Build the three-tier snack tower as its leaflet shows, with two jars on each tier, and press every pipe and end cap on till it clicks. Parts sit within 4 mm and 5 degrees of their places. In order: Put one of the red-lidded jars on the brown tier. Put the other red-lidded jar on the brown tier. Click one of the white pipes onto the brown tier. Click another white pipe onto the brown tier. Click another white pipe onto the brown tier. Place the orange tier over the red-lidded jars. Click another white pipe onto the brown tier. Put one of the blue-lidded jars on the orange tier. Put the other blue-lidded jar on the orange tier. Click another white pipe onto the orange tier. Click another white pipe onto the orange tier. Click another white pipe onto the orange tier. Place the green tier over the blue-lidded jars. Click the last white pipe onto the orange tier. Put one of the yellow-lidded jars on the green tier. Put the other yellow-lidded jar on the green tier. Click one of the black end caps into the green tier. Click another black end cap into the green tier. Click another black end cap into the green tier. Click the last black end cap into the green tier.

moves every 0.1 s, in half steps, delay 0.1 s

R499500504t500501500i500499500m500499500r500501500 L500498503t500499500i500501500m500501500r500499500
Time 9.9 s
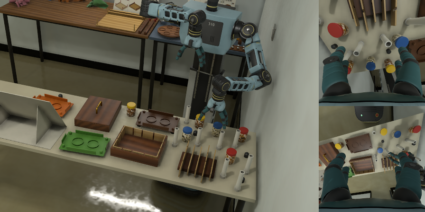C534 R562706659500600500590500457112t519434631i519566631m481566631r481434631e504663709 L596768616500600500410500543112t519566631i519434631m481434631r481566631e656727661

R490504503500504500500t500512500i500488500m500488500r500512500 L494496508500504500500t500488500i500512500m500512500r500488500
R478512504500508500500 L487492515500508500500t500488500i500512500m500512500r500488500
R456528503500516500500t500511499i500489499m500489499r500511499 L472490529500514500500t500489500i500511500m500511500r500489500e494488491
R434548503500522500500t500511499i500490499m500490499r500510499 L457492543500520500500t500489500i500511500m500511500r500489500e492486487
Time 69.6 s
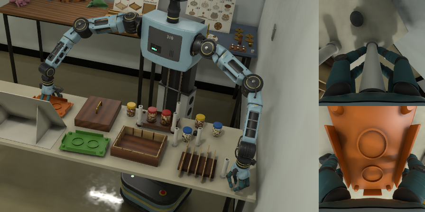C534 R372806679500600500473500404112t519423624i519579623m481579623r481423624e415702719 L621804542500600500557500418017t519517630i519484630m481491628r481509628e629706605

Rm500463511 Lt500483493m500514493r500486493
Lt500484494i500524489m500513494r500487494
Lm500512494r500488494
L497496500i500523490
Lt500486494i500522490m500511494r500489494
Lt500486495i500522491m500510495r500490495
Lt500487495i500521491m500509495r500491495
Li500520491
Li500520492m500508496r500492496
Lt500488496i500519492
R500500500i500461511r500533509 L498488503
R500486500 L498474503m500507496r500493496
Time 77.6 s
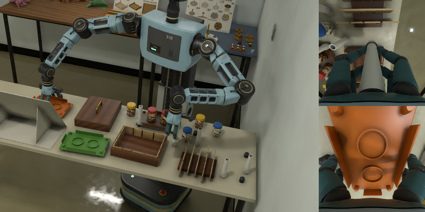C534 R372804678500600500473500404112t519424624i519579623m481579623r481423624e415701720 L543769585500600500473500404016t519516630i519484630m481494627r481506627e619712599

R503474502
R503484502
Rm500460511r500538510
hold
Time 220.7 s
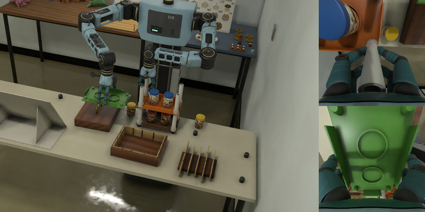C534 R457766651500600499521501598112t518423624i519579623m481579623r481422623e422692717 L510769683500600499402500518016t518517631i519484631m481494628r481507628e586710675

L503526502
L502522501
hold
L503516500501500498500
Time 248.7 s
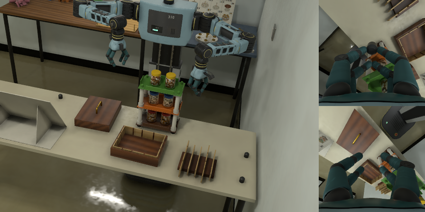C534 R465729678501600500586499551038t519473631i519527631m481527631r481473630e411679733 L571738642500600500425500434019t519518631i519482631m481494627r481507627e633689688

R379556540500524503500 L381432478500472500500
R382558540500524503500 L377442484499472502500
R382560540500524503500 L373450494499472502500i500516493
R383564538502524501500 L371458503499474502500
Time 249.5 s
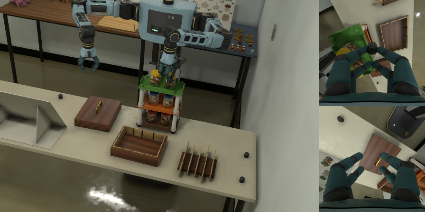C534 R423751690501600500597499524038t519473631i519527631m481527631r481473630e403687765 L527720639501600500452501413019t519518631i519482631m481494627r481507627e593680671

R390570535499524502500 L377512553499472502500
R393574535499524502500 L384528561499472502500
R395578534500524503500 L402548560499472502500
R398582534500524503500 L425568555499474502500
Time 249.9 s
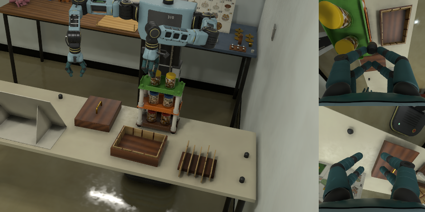C534 R407762695501600500599499512038t519473631i519527631m481527631r481473630e404688770 L509721646501600500464501407019t519518631i519482631m481494627r481507627e580680671

R402586532499524502500 L451574542500476503500
R409592529499524502500 L476568524500478503500
R420596524498524503500 L491548513500484503500
R435598520499524504500 L498528506499490502500
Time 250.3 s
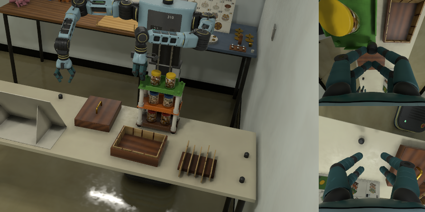C534 R390776700501600501600499498038t519473631i519527631m481527631r481473630e404690769 L498733653501600500478501402019t519518631i519483631m481494627r481507627e572684672

R452588516498524503500e498520450
R470572511499520502500
R485548504498514503500
hold
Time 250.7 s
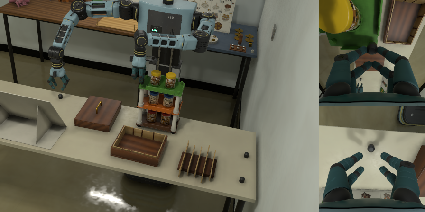C534 R380792703501600501599499485038t519473631i519527631m481527631r481473630e404693762 L498736654500600500482500402019t519518631i519483631m481494627r481507627e572686672

R502508501499504502500
hold
hold
hold
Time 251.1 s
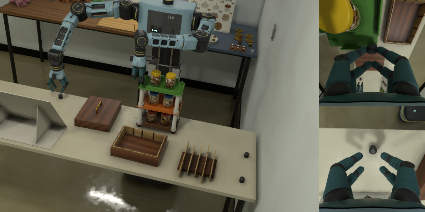C534 R379795703500600500598500482038t519473631i519527631m481527631r481473630e404694760 L498736654500600500482500402019t519518631i519483631m481494627r481507627e572686672

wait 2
R504498501 L506498502
R506496499 L508500503
hold
L506500502
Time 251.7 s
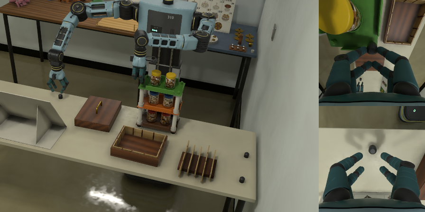C534 R379795703500600500598500481038t519473631i519527631m481527631r481473630e404694760 L498736654500600500482500402019t519518631i519483631m481494627r481507627e573686672

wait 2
R503498502
hold
R504506498
R502518494
R503538492 L502500504
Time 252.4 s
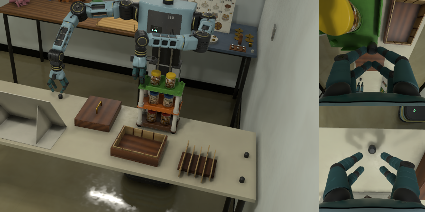C534 R380796703500600500598500481038t519473631i519527631m481527631r481473630e404694759 L498736654500600500482500402019t519518631i519483631m481494627r481507627e573686672

R502556497 L502504504
R503558500 L502510504
R502548501t500503500i500497500m500497500r500503500 L502516504
R502532501t500511500i500488500m500489500r500511500 L502518504
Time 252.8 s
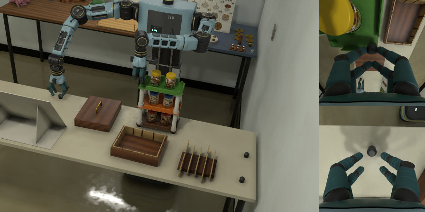C534 R380804702501600500598499481038t519473631i519527631m481527631r481473630e405699753 L498737654500600500482500402019t519518631i519483631m481494627r481507627e573687672

R502520501t500511500 L503520502
R503510502t500505500i500495500m500495500r500505500 L503516502
Rt500502499i500495498m500496499r500504499
Rt500506498i500490496m500492497r500508497
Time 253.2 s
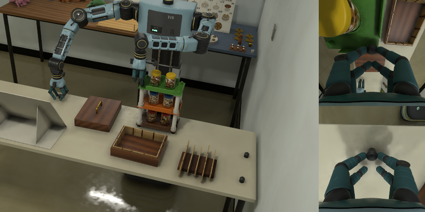C534 R379808702500600500598500481022t519481631i519519631m481518631r481482631e406700752 L498740654500600500482500402019t519518631i519483631m481494627r481507627e573688672

Rt500509497i500486495m500488496r500512496
Ri500488495
Rt500510497i500486496m500493498r500507498
Ri500486495
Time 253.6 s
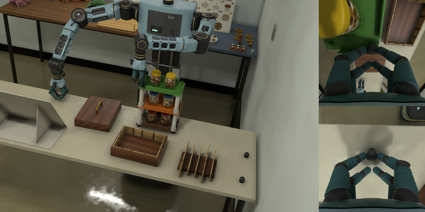C534 R380808702500600500598500481020t519482630i519518630m481507627r481492627e406700752 L498741654500600500482500402019t519518631i519483631m481494627r481507627e573688672

hold
Ri500485495 L503502502t500488496i500521491m500508497r500492497
L503514502t500486495i500523489m500510495r500490495
L503524502
L502526501
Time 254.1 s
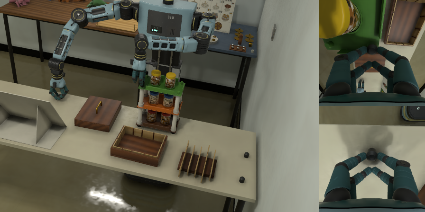C534 R380808702500600500598500481019t519482630i519518631m481507627r481493627e406700752 L498742654500600500482500402019t519518631i519483631m481494627r481506627e573689672

L502522501i500522490
L502520501
Li500523490m500510495r500490495
Lt500483493m500511494r500489494
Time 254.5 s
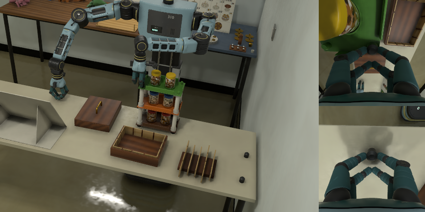C534 R380808702500600500598500481019t519482630i519518631m481507627r481493627e406700751 L498743654501600499482499402018t519518631i519484630m481494627r481506627e572690672

Li500524489m500512493r500488493
hold
Lm500512494
L504506501t500485495i500521492m500509496r500491496
L504496501t500487496i500520493m500507497r500493497
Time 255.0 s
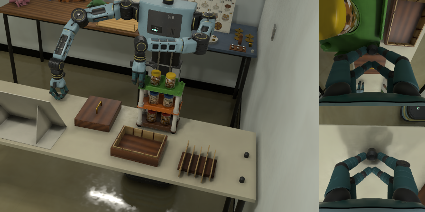C534 R380808702500600500598500481019t519482630i519518631m481507627r481493627e406701751 L498744654501600499482500402018t519518630i519483630m481494627r481506627e572690672

L504488501i500518493m500506497r500494497
L503482502500500503500t500488496i500518493r500495497
L503482502t500489497i500518494m500505498r500496498
Lt500492498i500513496m500501500r500500499
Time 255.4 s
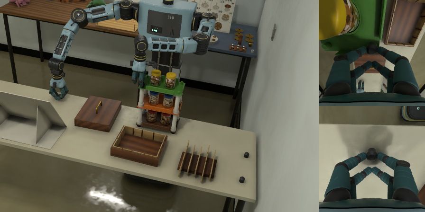C534 R380808702500600500598500481019t519482630i519518631m481507627r481493627e406700752 L498742654500600500483500402019t519518631i519482631m481494627r481507627e573689672

Lt500496499i500508498m500495502r500505502
Li500509497
Lt500495499i500510497m500497501r500502501
Lt500494498i500512496m500501500r500499500
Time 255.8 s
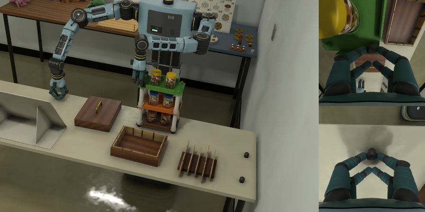C534 R380808702500600500598500481019t519482630i519518631m481507627r481493627e406700752 L498741654500600500482500402020t519518631i519482631m481490629r481510629e573689672

R502494501 L502500501t500492497i500514495m500504498r500496498
R502482501 L502510501t500491497i500515494m500505498r500495498
R506462502 L503516502t500495498i500509497m500502499r500498499
R519438501 Lt500499500i500502500m500498501r500502501
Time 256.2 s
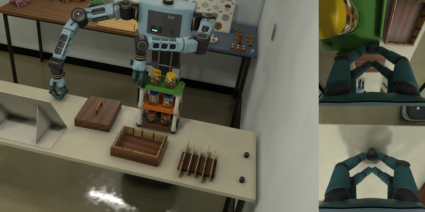C534 R379807702500600500598500481019t519482630i519518631m481507627r481493627e406700752 L498742654500600500482500402020t519518631i519482631m481493628r481508628e573689672

R536420501500502500500 Lt500502500i500498500m500496501r500504501
R554408499500508500500 L503498502t500504500i500496500m500494501r500506501
R568404497500516500500 L503490502t500507500i500492500m500488502r500511502
R576402497500526500500 L503474502t500507500i500494500m500487502r500512502
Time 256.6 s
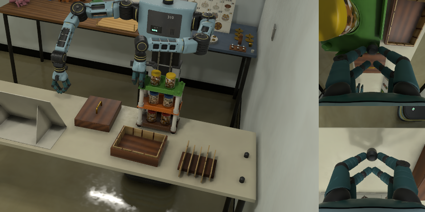C534 R385794702500600500598500479019t519482630i519518631m481507627r481493627e404694760 L498743654500600500482500402026t519522631i519480631m481489629r481512629e573689672

R580406497500530500500 L504452501t500503500m500489502r500510502
R576412499501534498500 L507426497m500493501r500507501
R570424498501534498500 L520408489500502500500t500501500i500498500m500494501r500506501
R557444499501530498500 L542400475500508500500
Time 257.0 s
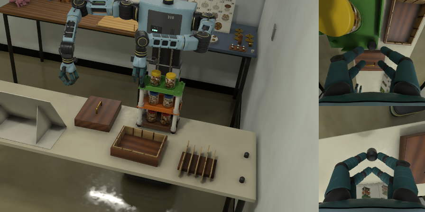C534 R397779701499600500593501463019t519482630i519518631m481507627r481493627e404690769 L499735653500600500482500402035t519526631i519474631m481477631r481523631e573687672

R542466500501524498500 L569408461500514500500
R527482500 L594428449500522500500m500498500r500502500
L613450447500528500500
L626472452500530500500
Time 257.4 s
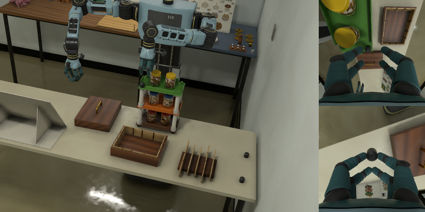C534 R404773701499600500587501451019t519482630i519518631m481507627r481493627e404689772 L510721647499600500474500403038t519527631i519473631m481473631r481527631e580680671

L634488459501530498500
L637502469501530498500
L638514477501532498500
L638522487500532497500
